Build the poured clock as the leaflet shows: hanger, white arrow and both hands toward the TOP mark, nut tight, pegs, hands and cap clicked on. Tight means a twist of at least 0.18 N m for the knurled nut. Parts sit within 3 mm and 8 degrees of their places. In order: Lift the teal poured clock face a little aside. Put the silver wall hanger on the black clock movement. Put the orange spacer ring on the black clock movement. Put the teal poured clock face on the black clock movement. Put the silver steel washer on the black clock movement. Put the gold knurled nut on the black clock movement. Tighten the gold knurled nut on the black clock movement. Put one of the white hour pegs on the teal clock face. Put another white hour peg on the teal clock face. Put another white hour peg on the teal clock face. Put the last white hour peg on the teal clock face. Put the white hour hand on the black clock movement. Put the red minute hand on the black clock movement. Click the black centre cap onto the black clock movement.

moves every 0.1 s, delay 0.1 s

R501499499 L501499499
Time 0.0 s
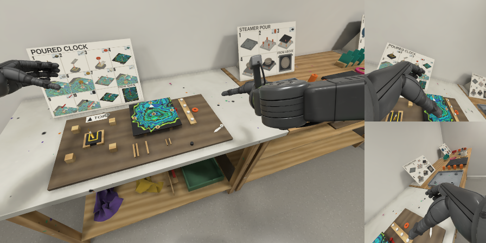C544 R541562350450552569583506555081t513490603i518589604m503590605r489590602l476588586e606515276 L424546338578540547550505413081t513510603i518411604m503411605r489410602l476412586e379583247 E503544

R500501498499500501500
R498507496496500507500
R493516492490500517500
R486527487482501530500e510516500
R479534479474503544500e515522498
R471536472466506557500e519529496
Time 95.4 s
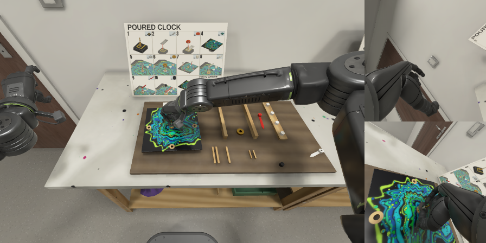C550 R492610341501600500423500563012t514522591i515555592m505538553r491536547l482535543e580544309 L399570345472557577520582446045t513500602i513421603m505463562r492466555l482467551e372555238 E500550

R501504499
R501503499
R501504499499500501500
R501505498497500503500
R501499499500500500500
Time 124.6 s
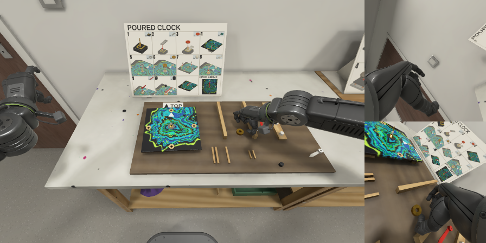C550 R556614340500600500449500586023t513514591i514564591m505536562r492534555l482533549e622550273 L399571345472557577520582446045t513500602i513421603m505463562r492466555l482467551e372555238 E500550

R499507498
R500507499
R500506499
R500507499
R500507499
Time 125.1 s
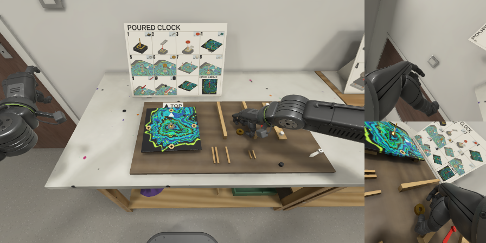C550 R556617340500600501448500586023t513514591i514564591m505536562r492534555l482533549e622551273 L399571345472557577520582446045t513500602i513421603m505463562r492466555l482467551e372555238 E500550

R500507499
R500507499
R500507499
R500507499
R500505499
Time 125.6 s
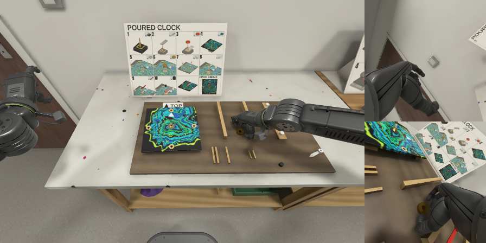C550 R556620340500600501448500586023t513514591i514564591m505536562r492534555l482533549e622552274 L399571345472557577520582446045t513500602i513421603m505463562r492466555l482467551e372555238 E500550

hold
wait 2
Rt500501500i500499500l500499501
Rt501505500i501495501
hold
Ri500495500
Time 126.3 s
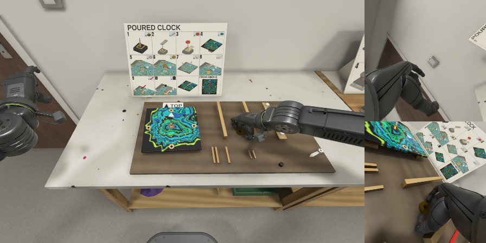C550 R556621340500600501448500586022t513515591i514563591m505536562r492534555l482533550e622552274 L399571345472557577520582446045t513500602i513421603m505463562r492466555l482467551e372555238 E500550

Ri500495500
Rt500502500i500495500l501500500
Rt500502500i501495500
Rt500503500i500500499
Rt500501499i501497498
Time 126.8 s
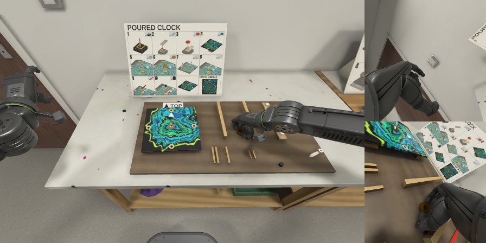C550 R556621340500600501448500586014t514520591i514556592m505536562r492534555l482533550e622552274 L399571345472557577520582446045t513500602i513421603m505463562r492466555l482467551e372555238 E500550

Rt500504498i501494497m500500498r500500498l500500498
Rt500507497i501491496m500500497
Ri501492497r500500498l501500498
Rt501508497i501491497m500500497r500500498l501500498
Rm500500497r500500498
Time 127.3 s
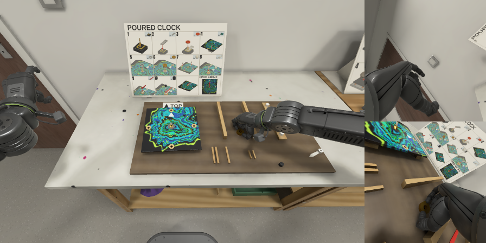C550 R556621340500600501448500586012t514521590i515555591m505536560r492534553l482533548e622552274 L399571345472557577520582446045t513500602i513421603m505463562r492466555l482467551e372555238 E500550

Rr500500498l500500498
Rm500500497r500500498l500500498
hold
R500498499m500500497r500500498l500500498
R500494499
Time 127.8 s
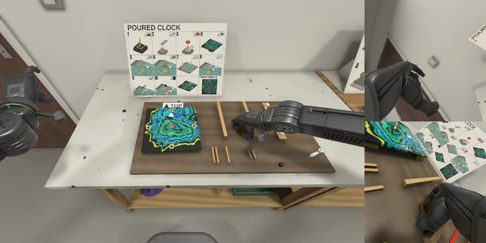C550 R556621340500600501448500586012t514521591i514555591m505537555r492534550l482533545e622552274 L399571346472557577520582446045t513500602i513421603m505463562r492466555l482467551e372555238 E500550

R500486499
R500477499m500501499r500501498l500501499
R496470499500497500500
R483468500500487500500e496485507
R468470500500474500500e488483519 Le500501501
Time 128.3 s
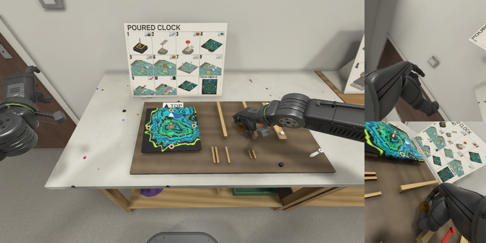C550 R555614340500600501447500585012t514521591i514555591m505537553r492535548l482534544e622550273 L399571345472557577520582446045t513500602i513421603m505463562r492466555l482467551e372555238 E500550

R453476501500462500500
R443481501500455500500
R437484501500451501500
R435486501500450501500
R434487501500449501500
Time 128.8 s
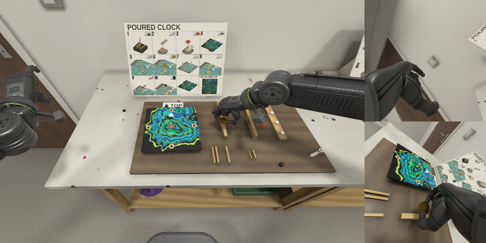C550 R535605341501600500410501544012t514521591i514555591m505537553r492535548l482534544e614545285 L399570345472557577520582446045t513500602i513421603m505463562r492466555l482467551e372555238 E500550

R434488501500449501500
R434488500500449501500e437511547
R435490499500449501500e430511543
R435492499500449501500e419510540
R438497499500452501500e416510532
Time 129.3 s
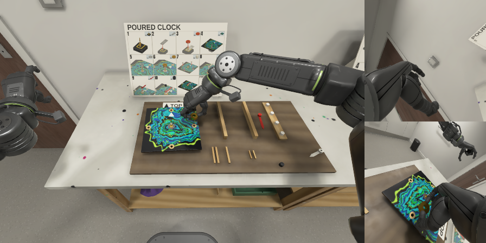C550 R508601341501600500404501473012t514522591i514555591m505537553r492535548l482534544e592548304 L399570345472557577520582446045t513500602i513421603m505463562r492466555l482467551e372555238 E500550

R449504499500461501500e427507522
R464509498500472501500e444504513
R481508498501484501500e466502507
Re484500502
hold
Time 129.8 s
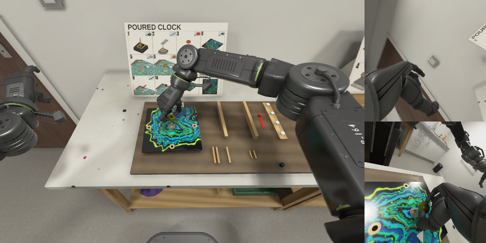C550 R492603341500600499426499433012t514522591i514555591m505537553r492535548l482534544e565551313 L400571345472557577520582446045t513500602i513421603m505463562r492466555l482467551e373555237 E500550

hold
hold
hold
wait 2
R502499500
hold
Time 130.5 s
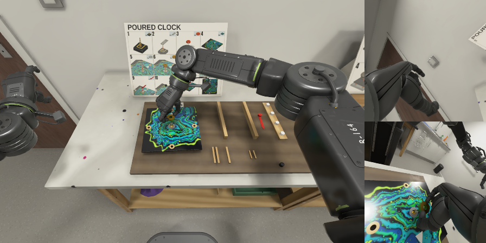C550 R491603341500600500426500433012t514522591i514555591m505537553r492535548l482534544e564551313 L399571345472557577520582446045t513500602i513421603m505463562r492466555l482467551e372555238 E500550

R502499499
Rt502508496i502492497r499501499l500501499
hold
hold
R501500499
R501502498
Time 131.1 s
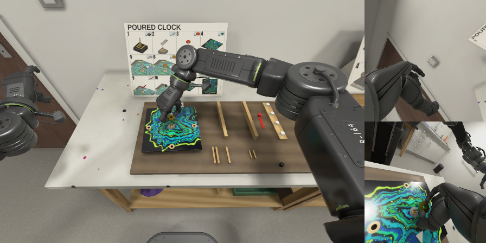C550 R491603341500600500426500433012t515522591i515555592m505537553r491536547l482535543e564551313 L399571345472557577520582446045t513500602i513421603m505463562r492466555l482467551e372555238 E500550

R500504498
R500506498
R500507498
R501507498
R501507498
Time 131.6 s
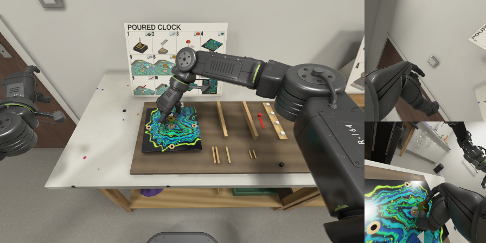C550 R491605341500600500426500433012t515522591i516555592m505537553r491536547l482535543e564552313 L399571345472557577520582446045t513500602i513421603m505463562r492466555l482467551e372555238 E500550

R501507499
R501507499
R501506499
R501506499
R501507499
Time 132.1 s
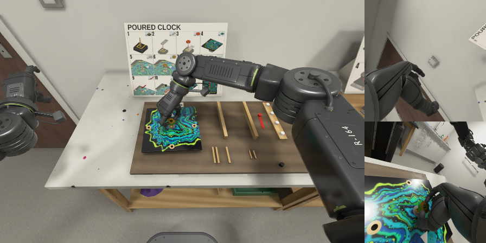C550 R491608341500600500426500433012t515522591i516555592m505537553r491536547l482535543e564554313 L399571345472557577520582446045t513500602i513421603m505463562r492466555l482467551e372555238 E500550

R501507499
R501506499
R501504499
R501503499
R501503499
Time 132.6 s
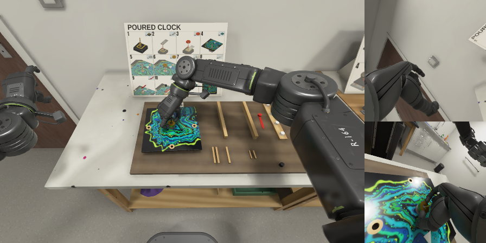C550 R491611341500600500426500433012t515522591i516555592m505537553r491536547l482535543e563556313 L399571345472557577520582446045t513500602i513421603m505463562r492466555l482467551e372555238 E500550

hold
R501499499
hold
hold
hold
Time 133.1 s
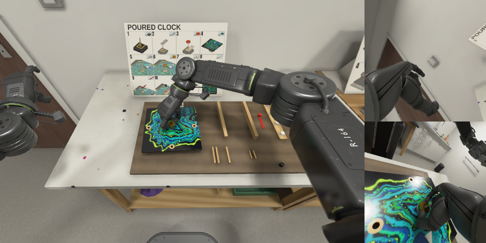C550 R491611341500600500426500433012t515522591i516555592m505537553r491536547l482535543e563556313 L399571345472557577520582446045t513500602i513421603m505463562r492466555l482467551e372555237 E500550

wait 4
R500499498
hold
R500499499
R500500499
R501502499
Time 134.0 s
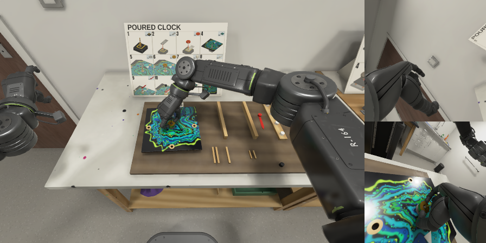C550 R491611341500600500426500433012t515522591i516555592m505537553r491536547l482535543e563556313 L399571345472557577520582446045t513500602i513421603m505463562r492466555l482467551e372555238 E500550

R501503499
R501499499
hold
hold
hold
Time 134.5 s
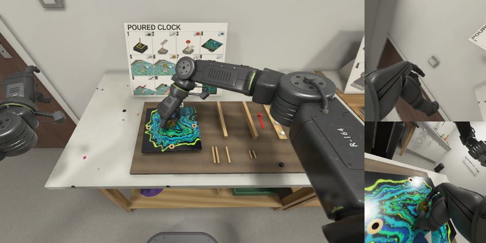C550 R491611341500600500426500433012t515522590i516555592m505537553r491536547l482535543e563556313 L399571345472557577520582446045t513500602i513421603m505463562r492466555l482467551e372555238 E500550

hold
hold
hold
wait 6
R501501499
hold
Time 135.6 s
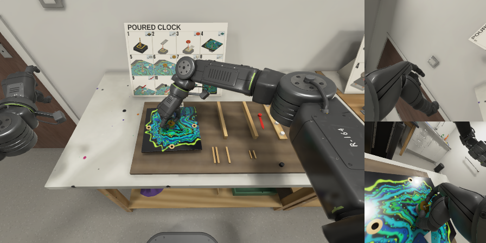C550 R491611341500600500426500433012t515522591i516555592m505537553r491536547l482535543e563556313 L399571345472557577520582446045t513500602i513421603m505463562r492466555l482467551e372555238 E500550

R501502499
R501503499
R501499499
hold
hold
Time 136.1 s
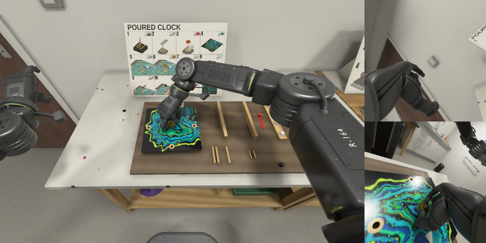C550 R491612341500600500426500433012t515522591i516555592m505537553r491536547l482535543e563556313 L399571345472557577520582446045t513500602i513421603m505463562r492466555l482467551e372555237 E500550

hold
hold
hold
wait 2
R501501498
hold
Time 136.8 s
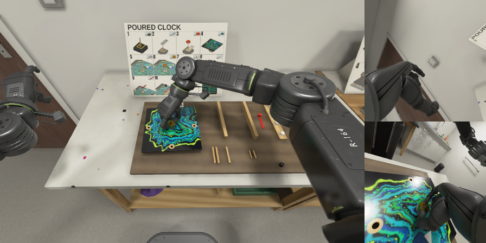C550 R491611341500600500426500433012t515522591i516555592m505537553r491536547l482535543e563556313 L399571345472557577520582446045t513500602i513421603m505463562r492466555l482467551e372555237 E500550

hold
R500501499
R500501499
hold
hold
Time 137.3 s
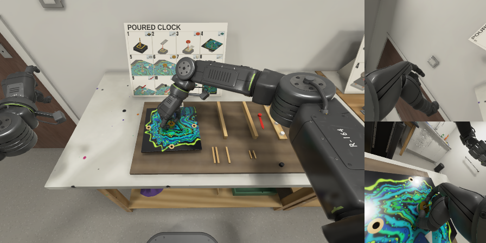C550 R491612342500600500426500433012t516522590i516555592m505537553r491536547l482535543e563557313 L399571345472557577520582446045t513500602i513421603m505463562r492466555l482467551e372555238 E500550

hold
R501501499
hold
R501500499
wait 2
R501499499
R501498499
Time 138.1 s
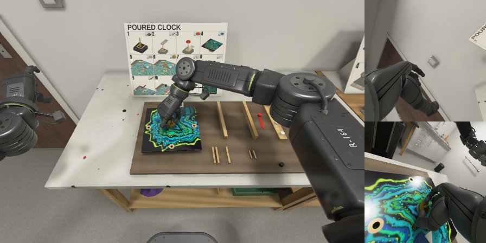C550 R491612342500600500426500433012t516522590i516555592m505537553r491536547l482535543e563557313 L399571345472557577520582446045t513500602i513421603m505463562r492466555l482467551e372555238 E500550

R501499499
R501500499
R501501499
hold
R501501499
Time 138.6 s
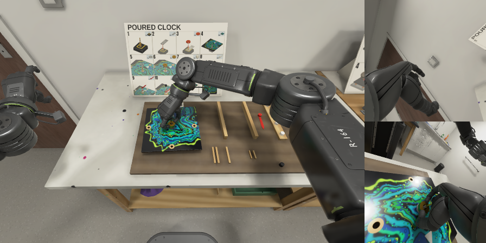C550 R491611342500600500426500433011t515522590i516555592m505537553r491536547l482535543e563557313 L399571345472557577520582446045t513500602i513421603m505463562r492466555l482467551e372555238 E500550

hold
R501500499
R501499498
R501499497
R500498498
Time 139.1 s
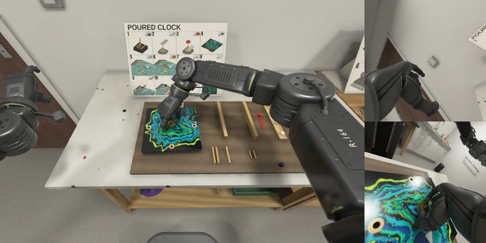C550 R491612342500600500426500433011t515522590i516555592m505537553r491536547l482535543e563557313 L399571345472557577520582446045t513500602i513421603m505463562r492466555l482467551e372555238 E500550

R499497498
R500498499
R501500499
R501501499
hold
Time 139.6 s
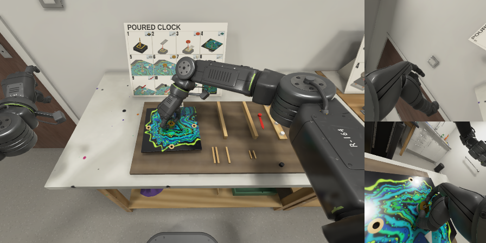C550 R491611341500600500426500433011t515522591i516555592m505537553r491536547l482535543e563557313 L399571345472557577520582446045t513500602i513421603m505463562r492466555l482467551e372555237 E500550

R501501499
R500501498
R499501498
R499500499
R500499500
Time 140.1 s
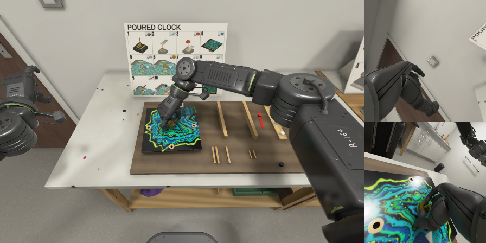C550 R491612341500600500426500433011t515522590i516555592m505537553r491536547l482535543e563557313 L399571345472557577520582446045t513500602i513421603m505463562r492466555l482467551e372555238 E500550

R501499500
hold
R501500499
R501501499
hold
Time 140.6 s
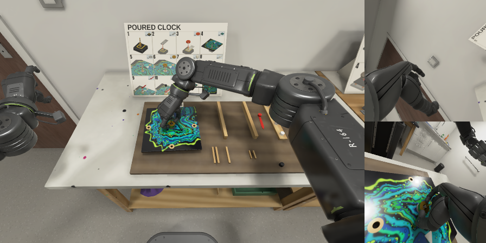C550 R491611342500600500426500433011t516522590i516555592m505537553r491536547l482535543e563557313 L399571345472557577520582446045t513500602i513421603m505463562r492466555l482467551e372555238 E500550

R500501500
R500500500
R500499500
R502499499
hold
R502500499
